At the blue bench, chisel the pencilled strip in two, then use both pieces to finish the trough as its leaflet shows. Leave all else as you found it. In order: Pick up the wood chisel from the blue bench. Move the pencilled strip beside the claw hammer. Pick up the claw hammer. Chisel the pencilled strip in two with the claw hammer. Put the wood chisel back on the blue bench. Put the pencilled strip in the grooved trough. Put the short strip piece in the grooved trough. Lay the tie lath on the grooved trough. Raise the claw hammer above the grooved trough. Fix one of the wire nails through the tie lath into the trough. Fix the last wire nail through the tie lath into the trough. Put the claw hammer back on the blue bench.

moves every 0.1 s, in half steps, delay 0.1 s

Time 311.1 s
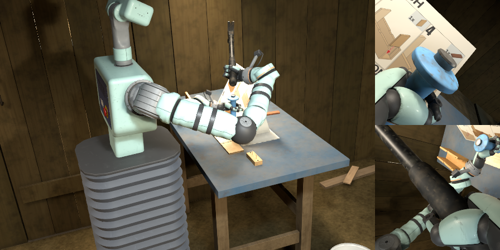C525 R515620655406471519496562579000t533556580i518529562m498529559e526647566 L540691703571508430432483428000t510449591i517473577m505468556e421688730

R504580501479502504500
R501746499419502506500
R500818494392500504500
R499784493402500500500
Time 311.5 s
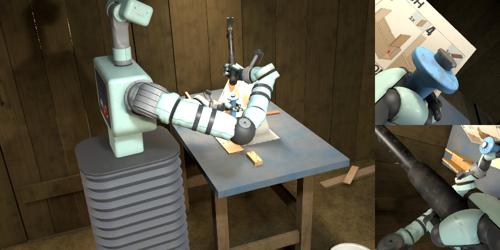C525 R515634655407471523495572570000t532556580i518529562m498529559e525650564 L540691703571508430432483428000t510449591i517473577m505468556e421688730

R497550497483500494500
R494314506564500491500
R494230506592498491500
R497240503596498493500
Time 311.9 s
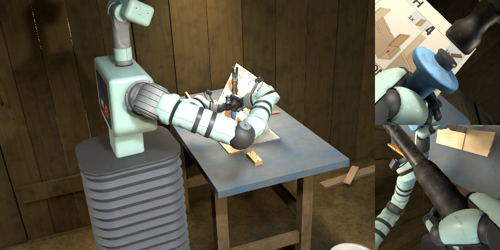C525 R515649655408475529493584553000t534556579i518530563m499528561e524651563 L541691703571509430432483428000t510449591i517473577m505468556e421688730

R499308501575500497500
R501398501542500501500
R503578500480502503500
R501746499421502504500
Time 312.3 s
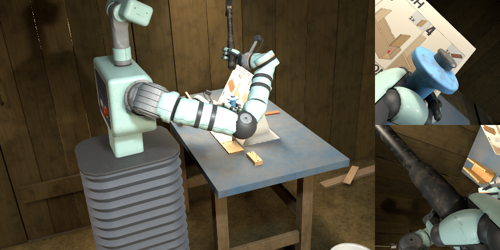C525 R515608655406468513496549587000t532556580i518529562m498529560e527646570 L540691703571508430432483428000t510449591i517473577m505468556e421688730

R500820494392500504500
R499782493401500501500
R496550499483500494500
R494314506567500491500
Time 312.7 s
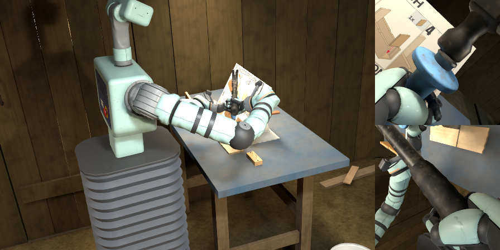C525 R516667655408478533491593536000t532556580i517529562m498530559e524653565 L540691703571509430432483428000t510449591i517473577m505468556e421688730

R494228506592498491500
R497240503595498492500
R499310501575500497500
R501400501542500501500
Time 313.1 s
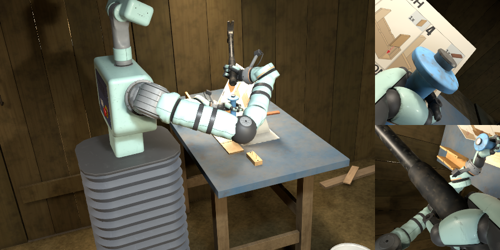C525 R515620655406470518496562578000t532556580i518529562m498529559e526647567 L540691703571508430432483428000t510449591i517473577m505468556e421688730

R503578500480502503500
R501744499421502504500
R500818494392500504500
R499782493402500503500
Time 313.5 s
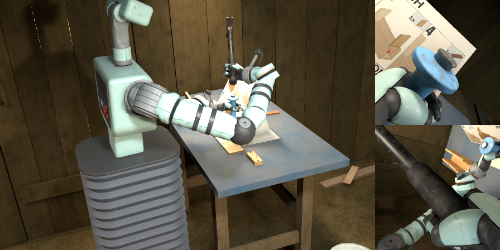C525 R515634655407471523495572570000t532556580i518529562m498529559e525650564 L540691703571508430432483428000t510449591i517473577m505468556e421688730

R497550497485500496500
R496316507565500490500
R496230507591498490500
R496240501595498492500
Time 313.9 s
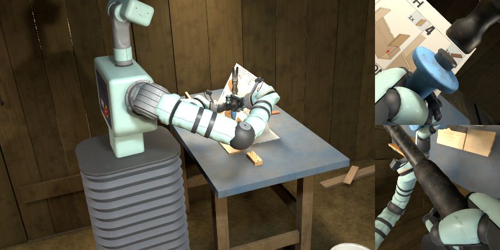C525 R516649655408474529493584554000t534556579i518530563m499528561e524651563 L541691703571509430432483428000t510449591i517473577m505468556e421688730

R497308500575500497500
R501398501542500501500
R504578501480502503500
R501746499421502504500
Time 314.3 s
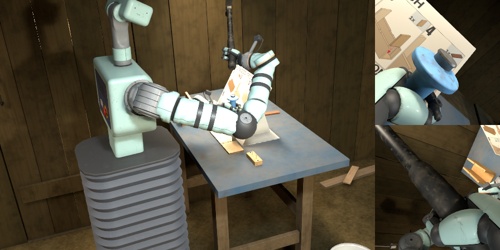C525 R515608655406469513496549587000t532556580i518529562m498529560e527646570 L540691703571508430432483428000t510449591i517473577m505468556e421688730

R500818494394500505500
R499782493402500503500
R496550499483500494500
R494316506565500490500
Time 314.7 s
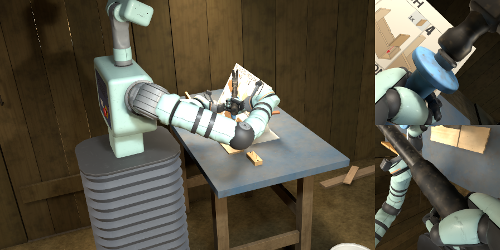C525 R516667655408478533491592537000t532556580i518529562m498530559e524653565 L540691703571509430432483428000t510449591i517473577m505468556e421688730

R494230506592498491500
R497240503595498492500
R497310500574500495500
R501400501542500501500
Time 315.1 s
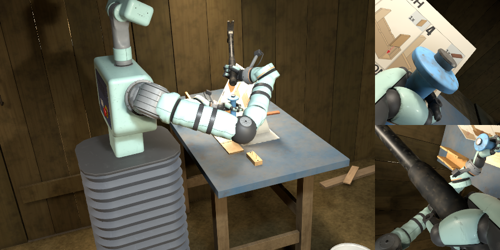C525 R515620655406470518496562579000t532556580i518529562m498529559e526647567 L540691703571508430432483428000t510449591i517473577m505468556e421688730

R504578501480502503500
R501744499421502504500
R500820494392500507500
R499782493402500503500
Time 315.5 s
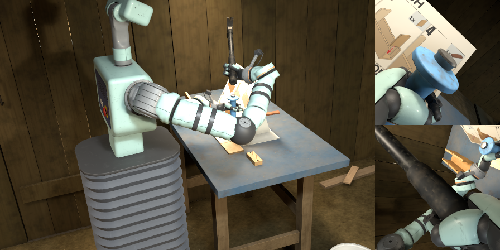C525 R515634655407471523495572570000t532556580i518529562m498529559e525650564 L540691703571508430432483428000t510449591i517473577m505468556e421688730

R496550499483500494500
R496332504560500490500
R496334501557498492500
R496430499
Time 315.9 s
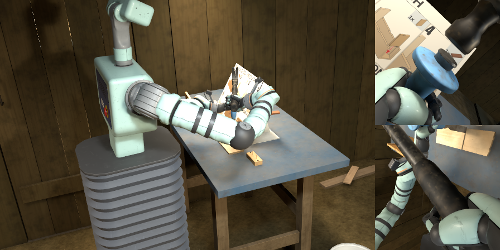C525 R516651655408475529493585552000t534556579i518530563m499528561e524651563 L541691703571509430432483428000t510449591i517473577m505468556e421688730

R497490500510500499500
hold
R501496501
R497484500511500497500
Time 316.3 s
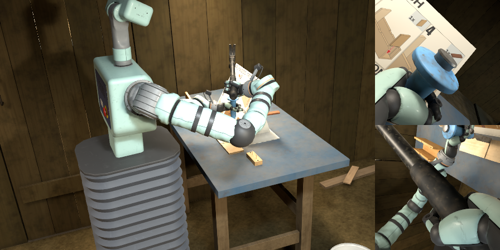C525 R515642655407474526494580560000t533556580i518529562m498529560e525650563 L540691703571508430432483428000t510449591i517473577m505468556e421688730

R497420503534498498500
R499352504558498499500
R499322504571496501500
R497354503561496502500
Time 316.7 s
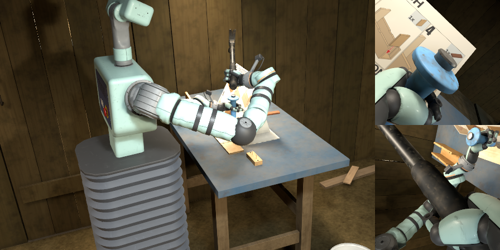C525 R515626655407469520493567574000t533556579i518529562m498528560e526648566 L540691703571509430432483428000t510449591i517473577m505468556e421688730

R499536501497500503500
R499732499428502503500
R502820493394502505500
R500786492402500503500
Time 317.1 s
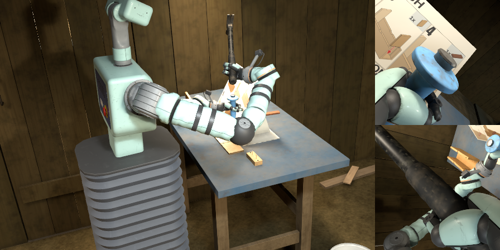C525 R515633655408467520491569572000t532556580i517529562m498529559e524651565 L540691703571508430432483428000t510449591i517473577m505468556e421688730

R497552497482500495500
R494314506564500491500
R494228506593498490500
R494240503595498492500
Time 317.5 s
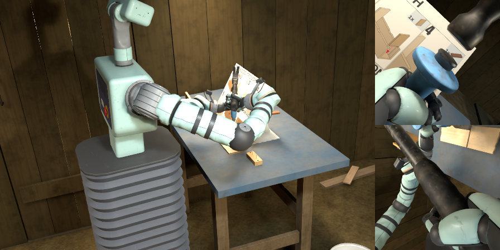C525 R516648655409470527489582556000t534556579i518529563m499528561e524652564 L541691703571509430432483428000t510449591i517473577m505468556e421688730

R496310501575500497500
R501400501542500501500
R506578500480502503500
R501746499421502504500e482526442
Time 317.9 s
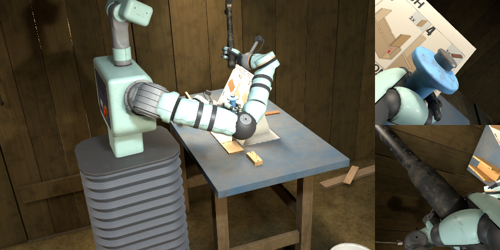C525 R515607655407465510492547588000t532556580i518529562m498529560e527647571 L540691703571508430432483428000t510449591i517473577m505468556e421688730

R499818493394500505500e485522462
R499784490402500503500e494520506
R497552497483500494500
R496314507565500490500
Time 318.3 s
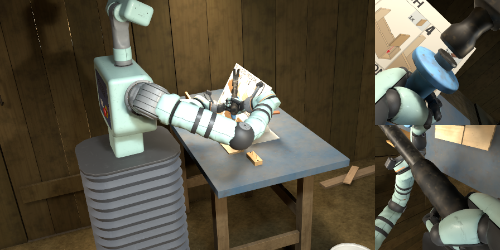C525 R516666654409473532487591539000t532556580i518529562m498529559e524653565 L540691703571509431432483428000t510449591i517473577m505468556e421688730

R496230507593498490500
R496240504595500492500
R496310501574500495500
R500400500542500501500
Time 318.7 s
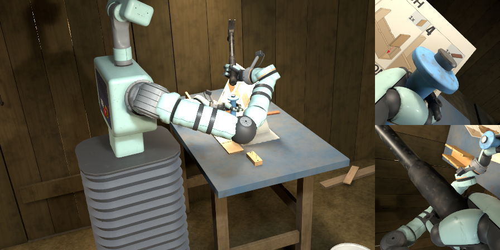C525 R515619655407466516492559580000t532556580i518529562m498529559e526647567 L540691703571508430432483428000t510449591i517473577m505468556e421688730

R504580501479500504500
R503746500421502504500
R500818494392502504500
R497782491402500503500
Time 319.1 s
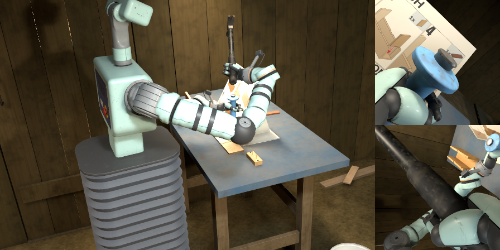C525 R515633655408467521491569571000t532556580i518529562m498529560e525651565 L540691703571508430432483428000t510449591i517473577m505468556e421688730

R497550497485498496500
R496314507565498490500
R496228507593500490500
R496240501595500492500
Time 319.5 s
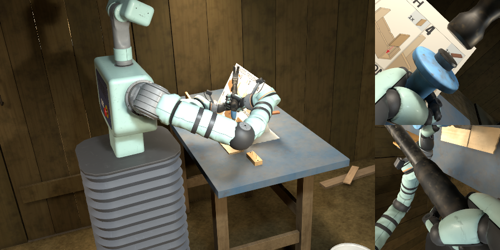C525 R516648655409470527489582556000t534556579i518529563m499528561e524651564 L541691703571509430432483428000t510449591i517473577m505468556e421688730

R497310500574498495500
R501400501542500501500
R501578501482502504500
R501746499421502504500
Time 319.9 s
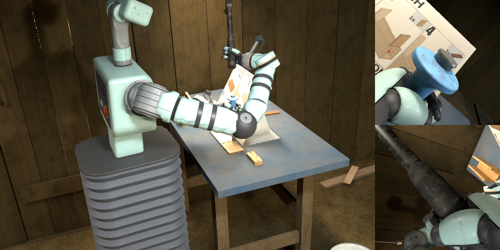C525 R515607655407465510492547588000t532556580i518529562m498529560e527646571 L540691703571508430432483428000t510449591i517473577m505468556e421688730

R500820494392500504500
R499784493402500503500
R497550497485500496500
R494312506565500490500
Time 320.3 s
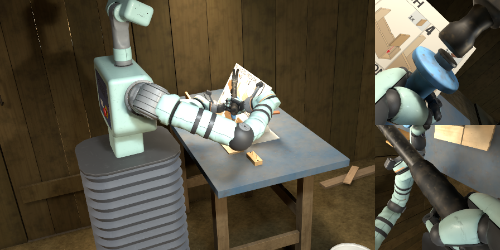C525 R516666655409473532487591539000t532556580i517529562m498529560e523654565 L540691703571509430432483428000t510449591i517473577m505468556e421688730

R496228507592498491500
R497240503595498492500
R497312500574500495500
R501400501542500501500
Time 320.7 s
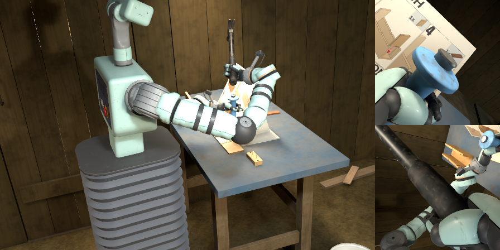C525 R515619655407466515492560580000t532556580i518529562m498529559e526648568 L540691703571508430432483428000t510449591i517473577m505468556e421688730

R504580501480502503500
R501746499421502504500
R500818494392500507500
R499782493402500503500
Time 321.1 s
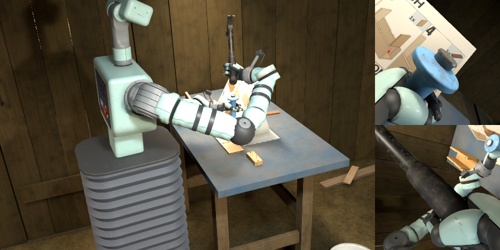C525 R515633655408467521491569571000t532556580i518529562m498529559e524651565 L540691703571508430432483428000t510449591i517473577m505468556e421688730

R496550499483500494500
R494314506565500490500
R494230506593498490500
R496240504595498492500
